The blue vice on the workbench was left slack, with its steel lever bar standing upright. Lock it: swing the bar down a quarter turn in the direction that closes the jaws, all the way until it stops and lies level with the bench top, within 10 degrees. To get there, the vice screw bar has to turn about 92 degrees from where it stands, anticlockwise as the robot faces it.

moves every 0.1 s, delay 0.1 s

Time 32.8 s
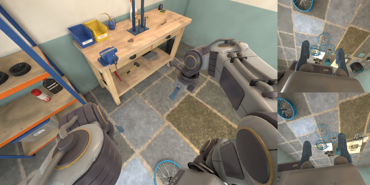C557 R548600309500600500574500567072e544531247 L481596260500600500574500567072e471535199

hold
B499499503
B498495511
B496490523
B494484536
B492479547
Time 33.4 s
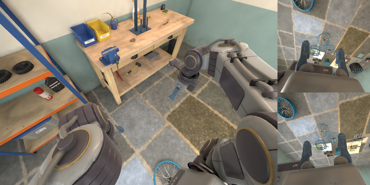C558 R547600310500600500572500569072e545531249 L481596260500600500572500569072e474535198

B491474556
B490471565
B489467572
B488465577
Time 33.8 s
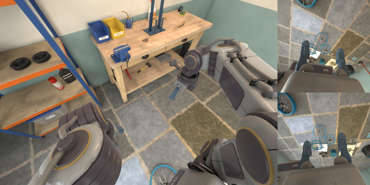C558 R540595314500600500570500571072e540527254 L475592262500600500570500571072e470531200

B488463581
B488463583
B488463583
B488464580
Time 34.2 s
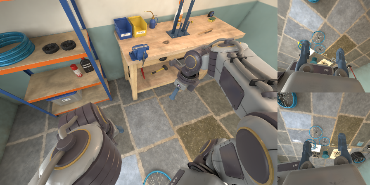C558 R543597314500600500570500571072e543528253 L478593261500600500570500571072e474532199

B489465577
B489468571
B490471564
B491475555
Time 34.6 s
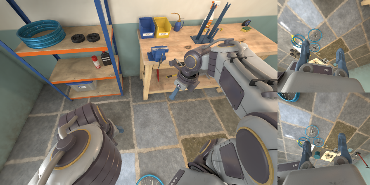C558 R538595311500600500569500572072e538526249 L474592258500600500569500572072e469530196

B493480546
B494485535
B495491523
B497496511
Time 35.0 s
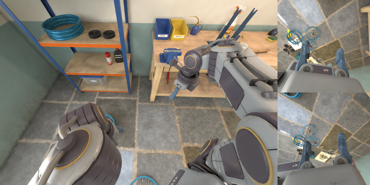C557 R544596313500600500573500568072e541527251 L477592263500600500573500568072e468531202

hold
hold
hold
hold
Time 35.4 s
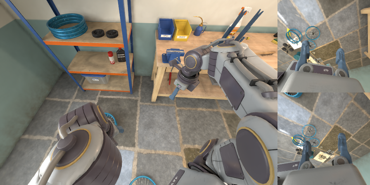C557 R545596312500600500574500567072e540527251 L477592264500600500574500567072e467531203

R500501500 L500501500
R500507500e500507500 L500507500e500507500
R500515500e500515500 L500515500e500515500
R500525500e499524500 L500525500e499524500
R500532500e498528501 L500532500e497529501
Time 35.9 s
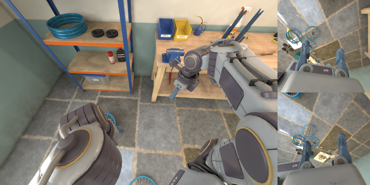C557 R545599312500600500574500567072e540530251 L477595264500600500574500567072e467534203

R500533500e498530501 L500533500e497530501
R500533500e499530501 L500532500e498530501
R500531500e499529500 L500531500e499529500
R500529500e500529500 L500529500e500528500
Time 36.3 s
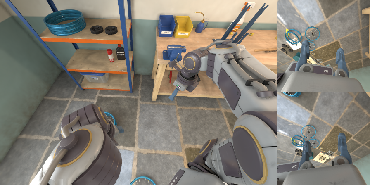C557 R543596313500600500575500567072e538527252 L475592265500600500575500567072e464531205

R500523500e502528498 L500523500e503527498
Re503520498 L500514500e504520498
hold
L500502500
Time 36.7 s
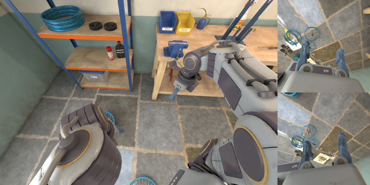C557 R543598310500600500575500567072e538530249 L475595262500600500575500567072e465534201

hold
hold
R504503509504501502500
R507506519508503504497
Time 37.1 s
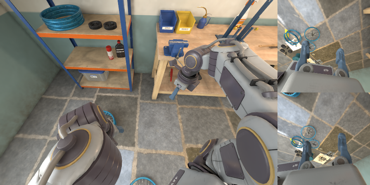C557 R546594312500600501575500567072e541525251 L478590264500600500574500567072e468529203

R512509533513505507500
R516512543518507509495
R519513551521508510500
R521514554523509511500e504504531
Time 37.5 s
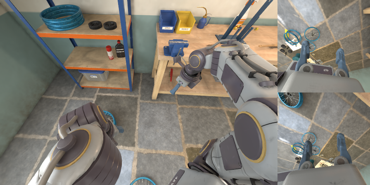C557 R551597326490598519579496561067e543525257 L478590264500600500574500567072e468529203

R521513555523509511500e500507537
R521513555523509511495e502509539
R521512555524509511500
R522512555524509511500
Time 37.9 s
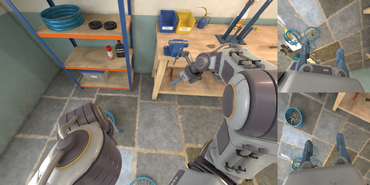C557 R556601341483590540585493553062e545527268 L478590264500600500574500567072e468529203

R522512554524509511500
R522512554524509511496
R522512554523509511500
R522512554524509512500
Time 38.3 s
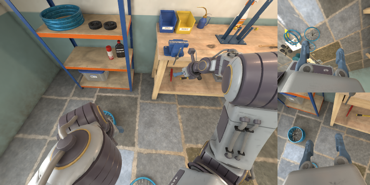C557 R564605360477573564591492542058e553530280 L478590264500600500574500567072e468529203

R522512554523509512500
R522512554524510512496
R522512554523510511500
R523511553524509511500
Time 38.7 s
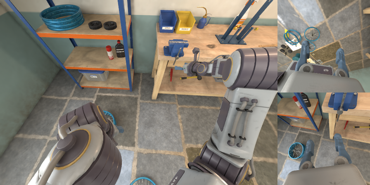C557 R569609375476555580594494532054e564538292 L478590264500600500574500567072e468529203

R523511553523509512500
R523511551523509512497
R521510546521509511500
R518509540519508509500
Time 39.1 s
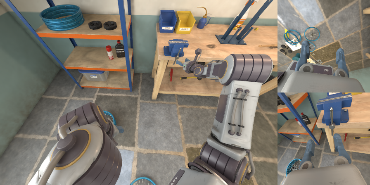C557 R576612391479532592597499523051e574550302 L478590264500600500574500567072e468529203

R515506531515506507500
R512504523511504505500
R508502513507503503500
hold
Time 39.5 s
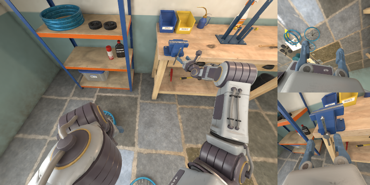C557 R580614400482518597598503518051e579560307 L478590264500600500574500567072e468529203

hold
hold
R500500501
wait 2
R498498510504500501491
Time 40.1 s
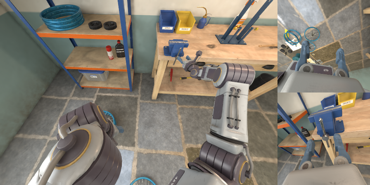C557 R580614400483517597599503517051e579561307 L478590264500600500574500567072e468529203

R497497520508500502481
R496495529511500502500
R496494533512500502500
R496494532511500502500
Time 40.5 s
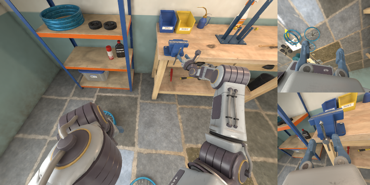C557 R579613406483509598598503517034e579568310 L478590264500600500574500567072e468529203

R496496529508500502500
R497498525
R497499520503501501500
R498499516
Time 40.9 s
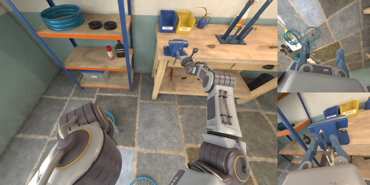C557 R578612415482500598598503518032e578578312 L478590264500600500574500567072e468529203

R498499512
hold
R499500504
hold
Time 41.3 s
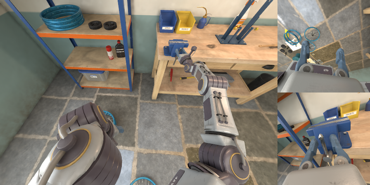C557 R578612419483499599599503517032e577582313 L478590264500600500574500567072e468529203

R500500501500500500468
R500500500
hold
hold
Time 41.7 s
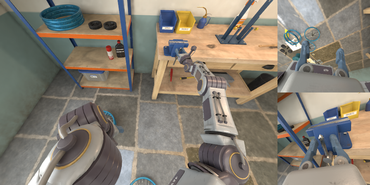C557 R578612419483499599599503517023e577582313 L478590264500600500574500567072e468529203

hold
hold
hold
hold
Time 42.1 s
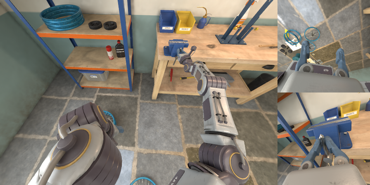C557 R577612419483499599599504517003e577582313 L478590264500600500574500567072e468529203

hold
hold
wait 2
R498500500500500494500
R496501500499500489500
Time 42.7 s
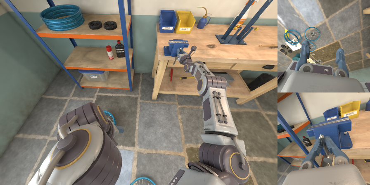C557 R577612419483500599599502517002e577582313 L478590264500600500574500567072e468529203

R492501501499500482500
R490502501498500478500
R489503501498500474500
R488504501498500473500
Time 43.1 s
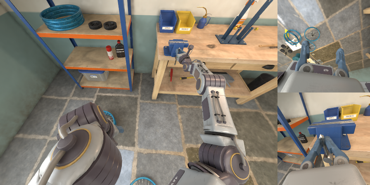C557 R574612420484505599596480517002e574579313 L478590264500600500574500567072e468529203

R488505501498500473500
R489506501498500473500
R489507500498500473500
R490508500498499473500
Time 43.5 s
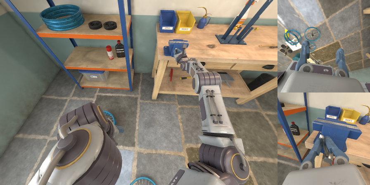C557 R571614420486511598588456517002e568577314 L478590264500600500574500567072e468529203

R490509500498499473500
R491509500498500473500
R491510500498500473500
R492511500498500473500
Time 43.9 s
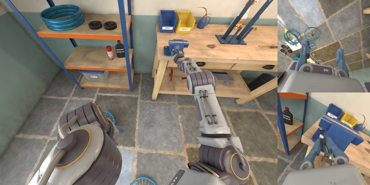C557 R567616420490517598572433519002e561577314 L478590264500600500574500567072e468529203

R493511500498500473500
R494512500498500473500
R494512500498500473500
R495513499498500473500
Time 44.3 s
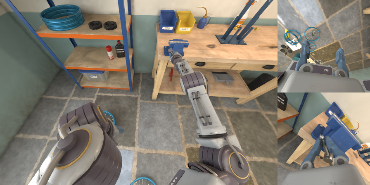C557 R565620420496521598549415520002e555580314 L478590264500600500574500567072e468529203

R496513499498500473500
R497513499498500473500
R498513499498500473500
R499513499498500474500
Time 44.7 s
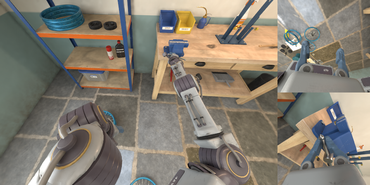C557 R564624421503523597519404522002e551584313 L478590264500600500574500567072e468529203

R500512499498500476500
R500511498498500479500
R501509498498499483500
R501507498499500486500
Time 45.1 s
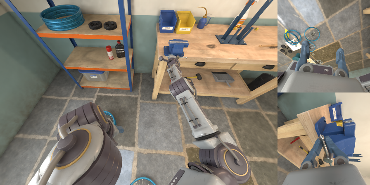C557 R564627421508524597500403524002e548589313 L478590264500600500574500567072e468529203

R501506498
R501506498499500494500
hold
hold
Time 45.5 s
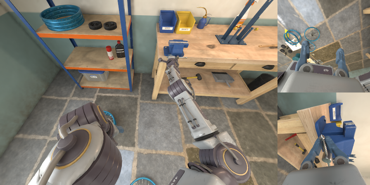C557 R564627421510523597493403523003e547590312 L478590264500600500574500567072e468529203

R500504499498499498534
R500501499498499499540
R500500497499500499540
R499499494499500499540
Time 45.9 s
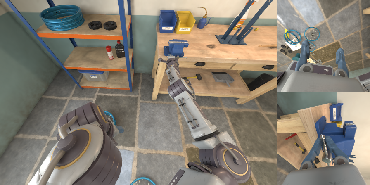C557 R564627420510524597492403525011e547589312 L478590263500600500574500567072e468529203

R498496488500500499539
R497493479
R496491464500500500500
R495487451
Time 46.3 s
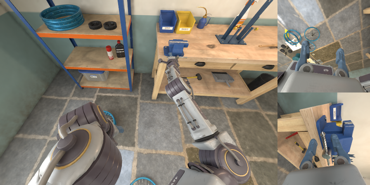C557 R563625413510524597491404525050e541583310 L478590264500600500574500567072e468529203

R494485442
R494484438
R495486444
R496489455
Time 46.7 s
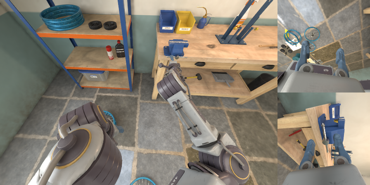C557 R561621395510524597491404525050e529570302 L478590264500600500574500567072e468529203

R497493471
hold
hold
hold
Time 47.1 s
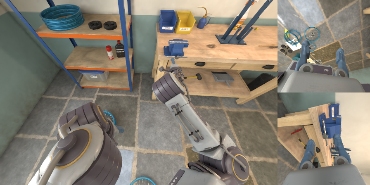C557 R561619389510524597491404525050e526566299 L478590264500600500574500567072e468529203

hold
hold
hold
hold
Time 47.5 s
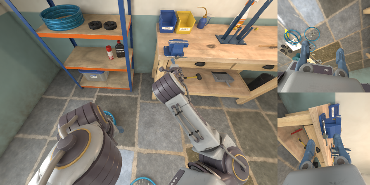C557 R561619389510524597492404525050e526566299 L478590264500600500574500567072e468529203

hold
hold
hold
hold
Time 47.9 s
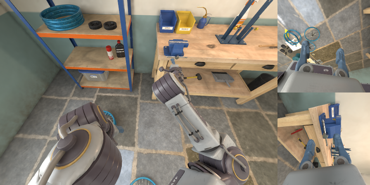C557 R561619389510524597492404525050e526566299 L478590264500600500574500567072e468529203

hold
hold
hold
hold
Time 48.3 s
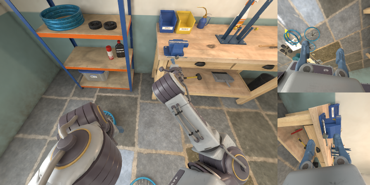C557 R561619389510524597492404525050e526566299 L478590264500600500574500567072e468529203

hold
hold
hold
hold
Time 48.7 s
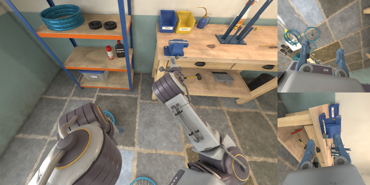C557 R561619389510524597492404525050e526566299 L478590264500600500574500567072e468529203

done
